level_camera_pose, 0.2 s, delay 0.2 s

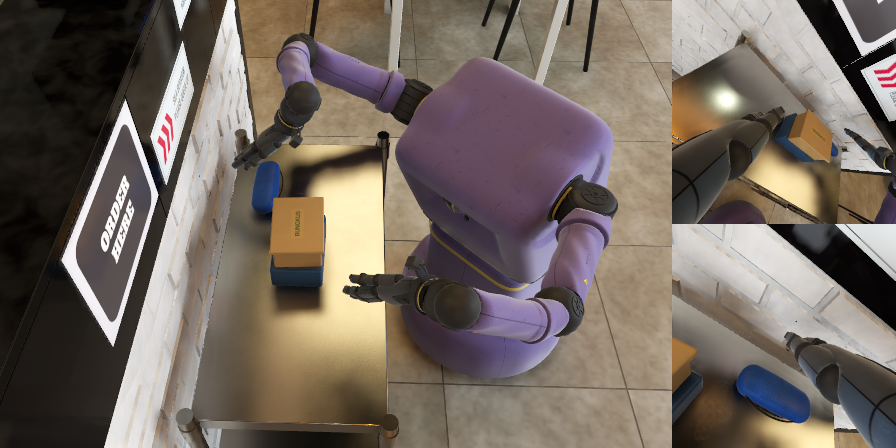R -148 990 990, 14 99 -9, -97 16 18, 27, tips 52 88 63, 26 131 84, 7 131 84. L 79 885 655, -10 17 98, 70 -68 20, 26, tips 54 -87 63, 26 -129 85, 7 -129 85. Camera 1898, -1 77 64, 100 1 0
R463747498514599491403516518027t500500500i500500500m500500500 L520721414490517598570432520026t500500500i500500500m500500500

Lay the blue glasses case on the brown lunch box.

R458754505501600501400501503027m500499500 L522722412490518598570432519026t499499500m500500501
